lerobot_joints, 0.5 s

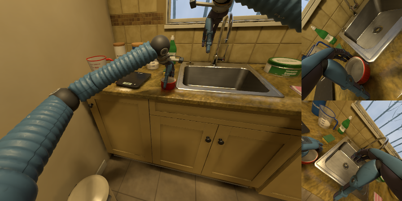R joints 111 28 -70 92 -112 98 -121, 804 -57 235, 0 0 -100, 100 0 0, 116, tips 15 -27 139, 23 111 142, 6 111 142, -11 111 137. L joints 89 35 -63 100 56 -89 48, 828 113 40, 0 0 -100, -99 14 0, 116, tips 15 27 139, 23 -111 142, 6 -111 142, -10 -112 137. Torso joints 221. Camera 160 25 363, 79 24 -56, 26 -96 -4
{"right_j1.pos": 111.2, "right_j2.pos": 28.1, "right_j3.pos": -70.0, "right_j4.pos": 92.2, "right_j5.pos": -112.2, "right_j6.pos": 97.7, "right_j7.pos": -121.4, "right_grip.pos": 100, "right_thumb_x.pos": 15.0, "right_thumb_y.pos": -27.0, "right_thumb_z.pos": 138.7, "right_index_x.pos": 23.1, "right_index_y.pos": 110.7, "right_index_z.pos": 142.2, "right_middle_x.pos": 6.1, "right_middle_y.pos": 110.9, "right_middle_z.pos": 142.1, "right_ring_x.pos": -10.6, "right_ring_y.pos": 111.5, "right_ring_z.pos": 137.5, "left_j1.pos": 89.5, "left_j2.pos": 34.6, "left_j3.pos": -62.5, "left_j4.pos": 99.9, "left_j5.pos": 55.8, "left_j6.pos": -89.1, "left_j7.pos": 48.1, "left_grip.pos": 100, "left_thumb_x.pos": 15.2, "left_thumb_y.pos": 26.9, "left_thumb_z.pos": 138.8, "left_index_x.pos": 23.0, "left_index_y.pos": -110.9, "left_index_z.pos": 142.2, "left_middle_x.pos": 6.0, "left_middle_y.pos": -110.8, "left_middle_z.pos": 142.1, "left_ring_x.pos": -10.5, "left_ring_y.pos": -111.5, "left_ring_z.pos": 137.5, "t1.pos": 221.0}

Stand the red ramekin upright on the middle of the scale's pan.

{"right_j1.pos": 111.2, "right_j2.pos": 28.1, "right_j3.pos": -70.0, "right_j4.pos": 92.2, "right_j5.pos": -112.2, "right_j6.pos": 97.7, "right_j7.pos": -121.3, "right_grip.pos": 100, "right_thumb_x.pos": 15.0, "right_thumb_y.pos": -27.0, "right_thumb_z.pos": 138.7, "right_index_x.pos": 23.1, "right_index_y.pos": 110.7, "right_index_z.pos": 142.2, "right_middle_x.pos": 6.1, "right_middle_y.pos": 110.9, "right_middle_z.pos": 142.1, "right_ring_x.pos": -10.6, "right_ring_y.pos": 111.5, "right_ring_z.pos": 137.5, "left_j1.pos": 88.3, "left_j2.pos": 34.9, "left_j3.pos": -62.8, "left_j4.pos": 100.3, "left_j5.pos": 54.9, "left_j6.pos": -88.2, "left_j7.pos": 48.4, "left_grip.pos": 100, "left_thumb_x.pos": 15.2, "left_thumb_y.pos": 24.4, "left_thumb_z.pos": 140.3, "left_index_x.pos": 23.0, "left_index_y.pos": -107.4, "left_index_z.pos": 142.1, "left_middle_x.pos": 6.0, "left_middle_y.pos": -107.3, "left_middle_z.pos": 142.1, "left_ring_x.pos": -10.5, "left_ring_y.pos": -108.0, "left_ring_z.pos": 137.4, "t1.pos": 221.0}
